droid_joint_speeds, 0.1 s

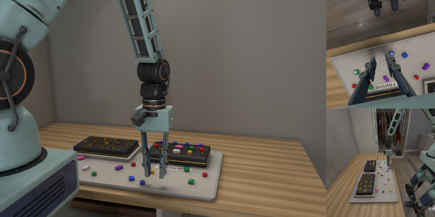R joints 26 35 3 121 -5 24 -20, 401 -165 59, 0 0 -100, 0 100 0, 30. Torso joints 414. Base. Camera -350 -375 417, 95 23 -23, 24 -97 0

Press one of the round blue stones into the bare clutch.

[-0.05, -0.02, 0.03, 0.04, -0.05, -0.02, -0.05, 0.78, 0.000, 0.000, 0.000, 0.00]
